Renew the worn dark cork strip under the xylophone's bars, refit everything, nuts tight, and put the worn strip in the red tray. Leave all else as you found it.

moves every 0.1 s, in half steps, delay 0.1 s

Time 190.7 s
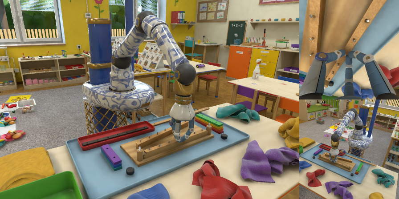C520 R528603426500600500555500417006t500481646i507503646m494503646e493500486

Rt500490501i518511501m481511501
Rt500491501i515509501
hold
Rt500499500
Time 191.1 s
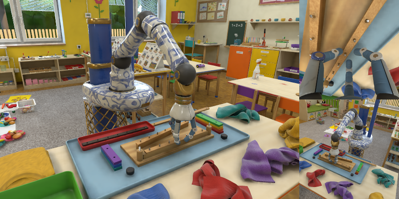C520 R528603426500600500555500417039t500471647i523513647m477513647e493500486

hold
hold
R500500500
R500498500
R500496500
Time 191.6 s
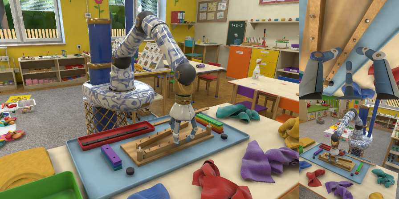C520 R528603426500600500555500417042t500471647i525514647m475514647e493500486

R500492500
R500486500
R500484500
R500484500
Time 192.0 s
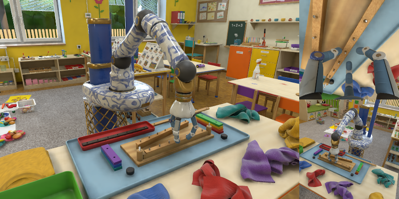C520 R528600426500600500555500417042t500471647i525514647m475514647e492499487

R492480498500498500500
R479472494500492500500
R455472488501478498500
R424480481500458500500
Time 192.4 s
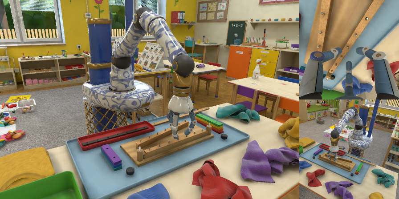C520 R523594425500600500561500421042t500471647i525514647m475514647e489495488

R398488475500438500500
R387496471502424501500
R381502468502418501500
R380502467500412500500
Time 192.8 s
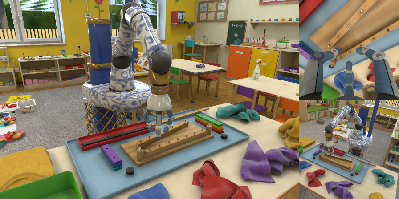C520 R500592418500600500593500462042t500471647i525514647m475514647e474492484

R379502469500410500500
R380506470499414502500
R389516470499418502500
R409532476500424500500
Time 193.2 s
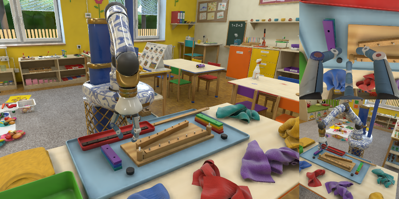C520 R475593412500600500597500525042t500471647i525514647m475514647e458493481

R434544484500438500500
R464544491499458502500
R486534497499476502500
hold
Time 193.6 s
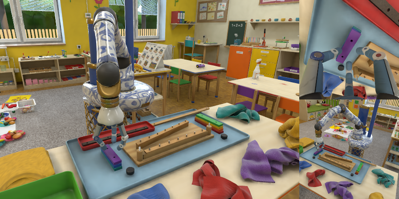C520 R466602409500600500583500556042t500471647i525514647m475514647e451498477

R500506500
hold
R500502500500500500500
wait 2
R502504501
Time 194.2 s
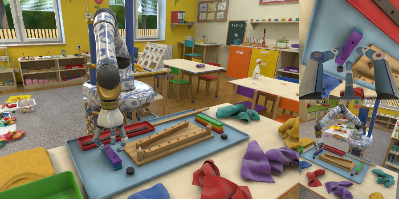C520 R465602409500600500583500556042t500471647i525514647m475514647e451498477

R502508501
R502512501
R501514503
R501514503
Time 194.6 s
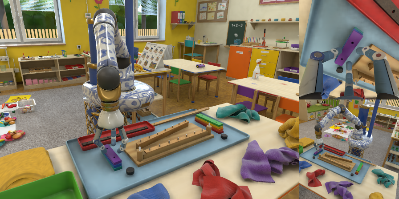C520 R466604410500600500583500556042t500471647i525514647m475514647e451499477

R502514501
R502514501
R500512500
R500512500
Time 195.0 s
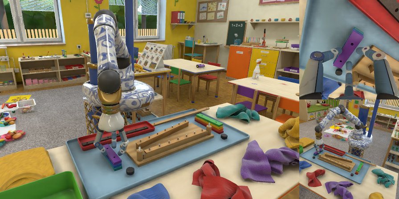C520 R466606410500600500583500556042t500471647i525514647m475514647e451500476

hold
hold
hold
Rt500504500i496498500m504498500
Rt500505500i495497500m505497500
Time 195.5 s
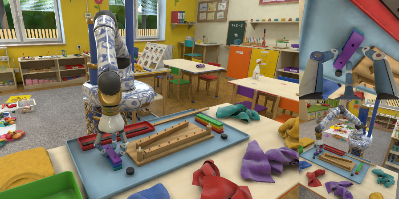C520 R466607410500600500583500556041t500471647i525514647m475514647e451501475

Rt500501500m505497500
Ri495497500m500500499
Ri495496499m499500499
Ri495496499
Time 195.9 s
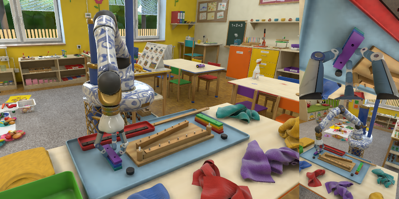C520 R466607410500600500583500556037t500471647i520512647m478513647e451501476

Rt500503499i498498499m502498500
Rt500507498i495496497m507496498
Rm506496498
R500498500i496496498
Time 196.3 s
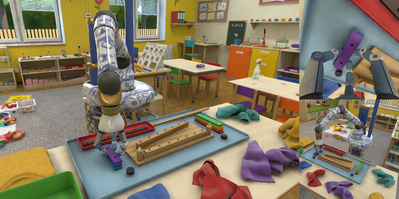C520 R466607410500600500583500556032t500472647i517512646m481512646e451501476

R500486500m501497499
R502466501i498495499
R510448503
R531434509500502500500
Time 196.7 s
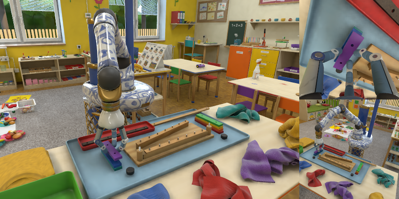C520 R467600410500600500583500556032t500472647i517512646m481512646e451497478

R560432515
R591452524
R609482529i499495499m500496500
R605512527
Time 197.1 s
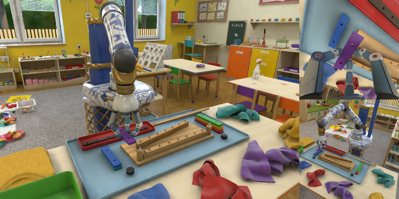C520 R484590415500600500583500556032t500472647i517511646m481512646e460491483

R581532521
R549542514
R523538507
R508522502
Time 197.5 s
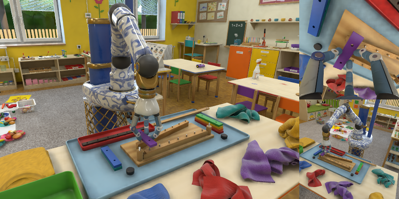C520 R496597418499600500583500555032t500472647i517511646m481512646e466494481

hold
hold
hold
R498504499
R495508497500502500500
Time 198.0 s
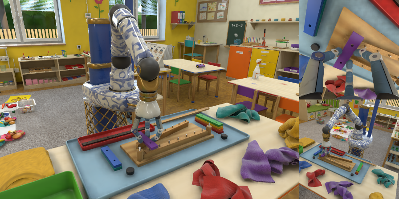C520 R497598418500600500583500556032t500472647i517511646m481512646e466495481

R495512497
R498514499
R499514502
R499512502
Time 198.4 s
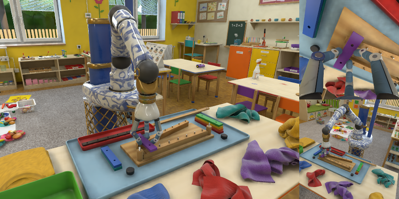C520 R496600418500600500584500555032t500472647i517511646m481512646e466496480

R498512499
R500512500
R500510500
hold
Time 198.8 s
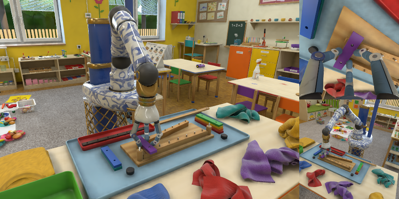C520 R496602418500600500584500555032t500472647i517511646m481512646e466497479

hold
hold
R502502501t500503499i500497499m500498499
R504502502t500501500i499500500m501500500
R504502502t500499500i501501500m499501500
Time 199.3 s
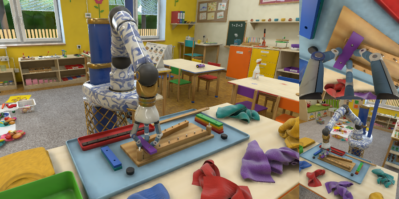C520 R496602418500600500584500555032t500471647i517511646m481512646e466497479

R504500502t500499500i502501500m498501500
R504494502t500498500i503501500m497501500
R502488501t500498499i503501500m497501500
R500482500
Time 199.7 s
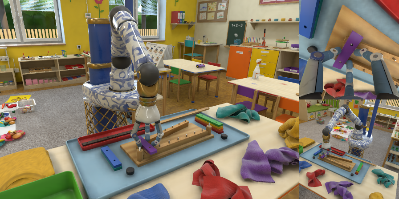C520 R497601418500600500584500555037t500468648i519513646m479513646e466496480

R497476501i502501500m498501500
R486470497t500502500i504502500m497501500
R471470492t500503500i504502500
R443476484t500503500
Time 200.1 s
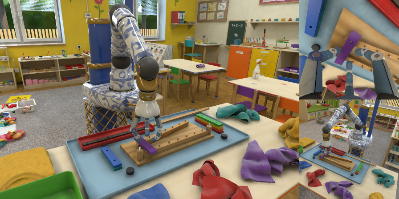C520 R495595418500600500584500555041t500468647i522514646m476514646e464493482

R417488478i502500500
R399502473
R396516471500498500500
R415536477
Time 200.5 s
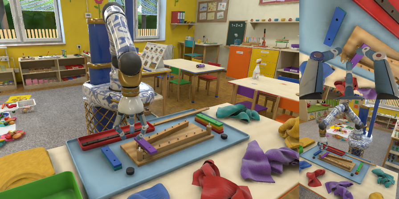C520 R477593413500600500584500555042t500471647i525515646m475514646e455494481

R438550484
R468552492
R486542497
R496524498
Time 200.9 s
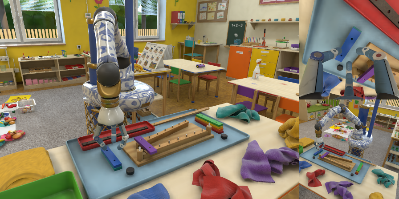C520 R465603410500600500583500556042t500471647i525515646m475514646e451499477

hold
hold
hold
R502506501
R502510501
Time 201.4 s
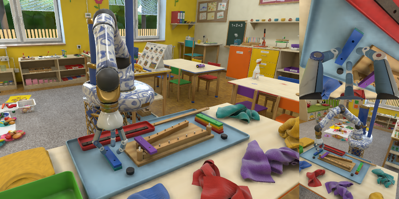C520 R465604409500600500583500555042t500471647i525515646m475514646e451499476

R502512501
R502512501
R502514501
R502514501
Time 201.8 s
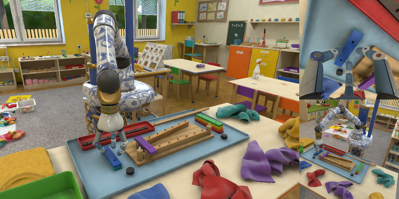C520 R466606410500600500583500555042t500471647i525515646m475514646e451500476

R502514501
R500512500
R500512500
R500512500
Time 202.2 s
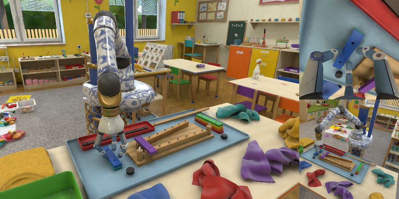C520 R466609410500600500583500556042t500471647i525515646m475514646e451502475

hold
R500504500
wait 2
Rt500505500i496498500m504498500
hold
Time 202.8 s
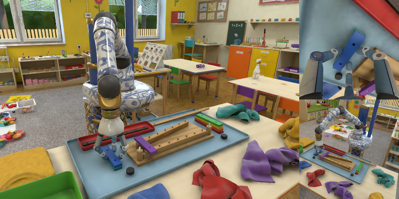C520 R466610410500600500583500556042t500471647i525515646m475514646e451502475

R500502500502500501500t500501500
Rt500499500i496497500m499500500
Ri496496500
Ri496496500
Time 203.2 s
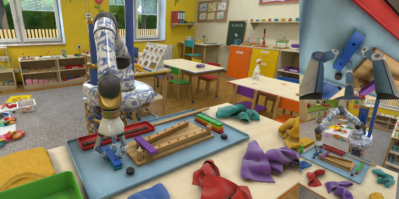C520 R466610410500600501583500556038t500471647i521513647m477514647e451502474

Rt500505499i498498499m504497499
Rt500507498i496497498m507496498
R500500500i497497498m506496498
R500496500t500507498i496496498
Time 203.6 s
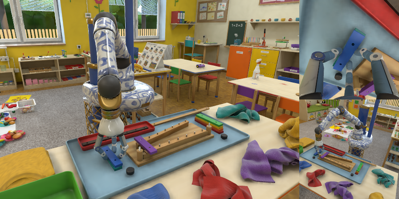C520 R466610410500600501583500555034t500472647i519512647m480513646e451502474

R502484501t500506498m501496499
R502466501i497495498
R512450504i498495498
R529436510
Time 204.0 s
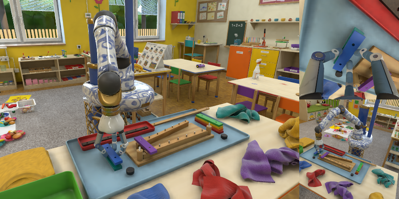C520 R466604410500600501583500555033t500472647i518512646m480512646e452499477

R554438521
R583454531
R603476540
R610494541
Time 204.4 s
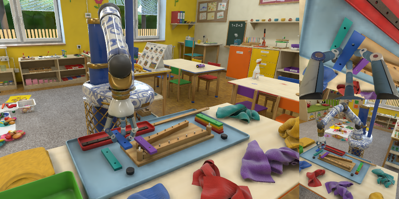C520 R480593415499600500583500556033t500472647i518512646m480512646e459492483

R603504540i499495499m500496500
R590514535
R569522527
R544530516i497497498m504497498
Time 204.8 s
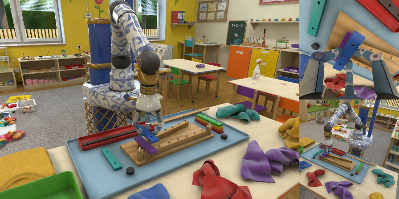C520 R500594423499600500583501556033t500472647i518512646m480512646e468491484

R522526509
R507514504
hold
hold
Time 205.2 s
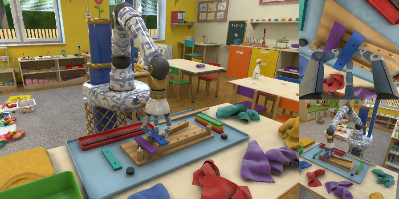C520 R505598425499600501583500556032t500472647i517512645m481512645e470493483

R498502499
R498506499
R496510500498502499500
R496512500
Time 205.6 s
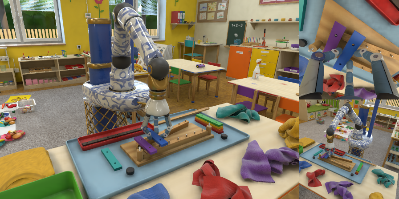C520 R504599425500600500583500555032t500472647i517512645m482512645e470493483

R498512499
R500514500i499495499m501496499
R500514500
R500512500
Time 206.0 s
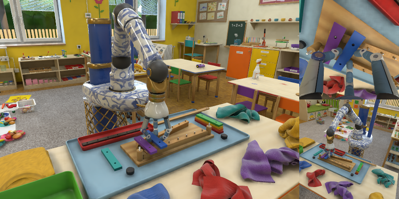C520 R504601425500600500584500555032t500472647i517512645m481512645e470494482

R500512500
R500510500
hold
hold
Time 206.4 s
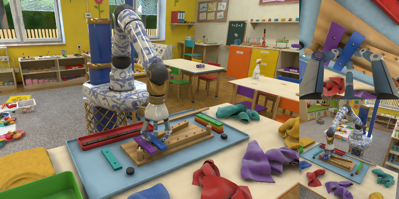C520 R504603425500600500584500555032t500472647i517512645m481512645e470495481

R502504501t500505498i499497499m501497499
R504502502t500502500i500499500m500499500
R503502504t500499500i501500500m499500500
R503500504t500499500i501501500m499501500
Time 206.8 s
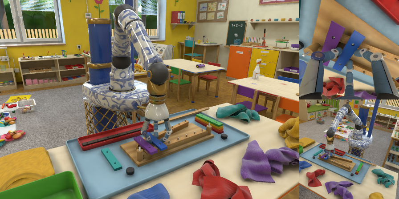C520 R505603425500600500584500555033t500471647i518512645m481512645e470494482

R504496502t500499500i502501500m498501500
R502490501t500499499i502501500m498501500
R500482500i502501500m498501500
R498474499
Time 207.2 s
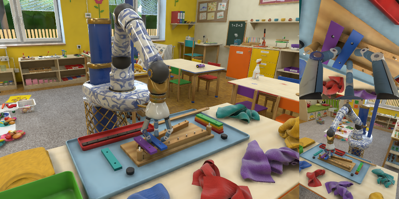C520 R505600425500600500584500555037t500469647i519513645m479513645e470493483

R487470495t500501500i503501500m498501500
R471468490t500502500i504501501m497501501
R446474479i504501501
R422482469m497500501
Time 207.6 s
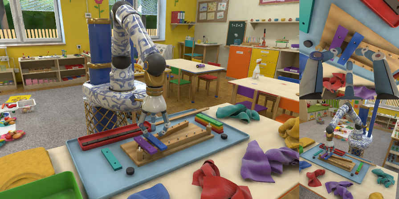C520 R499594423500600500584500555040t500470647i523514646m477515646e466490484

R403492461i502500500
R393502459
R393516459i501500500
R401530460499500502500
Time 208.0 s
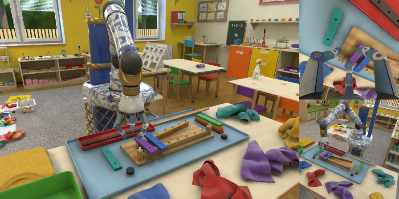C520 R477593414500600500584500555042t500471647i525514646m475514646e456492482

R425548471
R451562482
R475560492
R490544497
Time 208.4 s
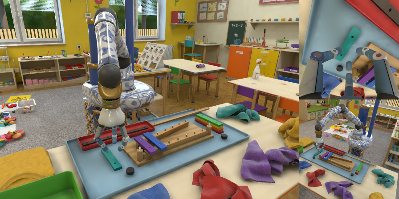C520 R465604409500600500584500555042t500471647i525514646m475514646e451499476

R497524501
hold
hold
hold
R503504499
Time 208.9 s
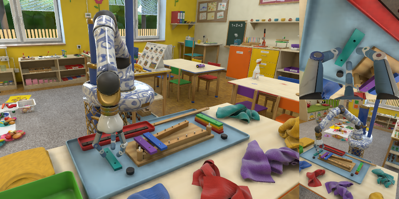C520 R465607409499600500584501555042t500471647i525514646m475514646e451500476

R503510499
R504512502500502500500
R503514504
R504514502
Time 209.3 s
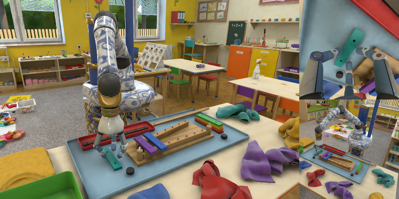C520 R466609410499600500584501554042t500471647i525514646m475514646e452501475

R502512501
R500512500
R500512500
R500512500
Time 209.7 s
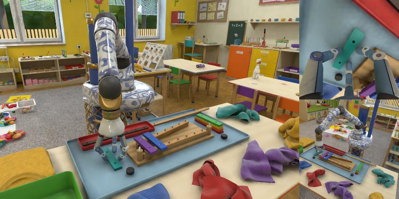C520 R466611410499600500584501554042t500470647i525514646m475514646e452503474

R500510500
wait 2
Rt500503500i498499500m502499500
Rt500505500i496498500m504498500
Rt500505500
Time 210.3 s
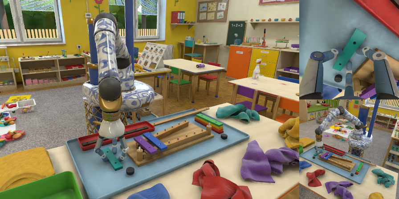C520 R466612410500600500584501554040t500472647i524514646m476514647e452503474

Rt500499500m500499500
Ri496497500m499500500
Ri496497500
Ri496497500
Ri495496500
hold
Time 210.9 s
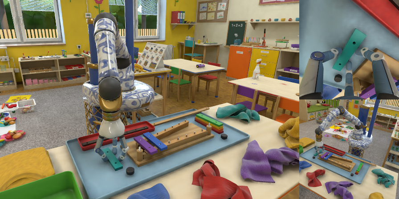C520 R466612410499600500584500554039t500471647i521513647m475514647e452503474

Ri494496500
Ri494495499
Ri493495499
Ri492494499
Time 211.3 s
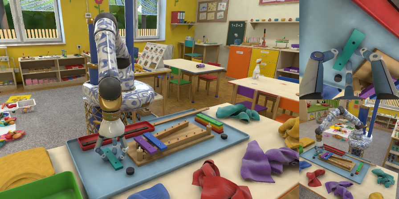C520 R466612410499600500584500554039t500471647i520513648m475514647e452503474

Rt500505499i493495497m504498499
R499506497t500506498i492494496m507497498
R499502497t500506498m506497498
R500492500t500507498m504496498
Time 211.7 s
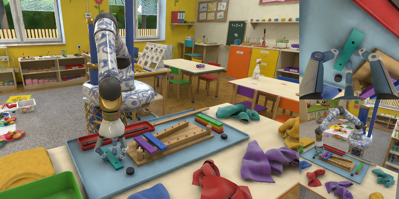C520 R466612410499600500584500554033t500472647i516511647m479513646e452503474

R502472501t500506499m501497500
R505450503t500506498i497494498m500497500
R515428506
R532416512
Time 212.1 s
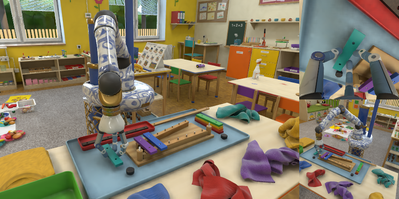C520 R467604410499600499584501554031t500472647i515511647m480512646e452497478

R562426528i498493498m500497499
R589446541
R606474548502498501500
R612494549
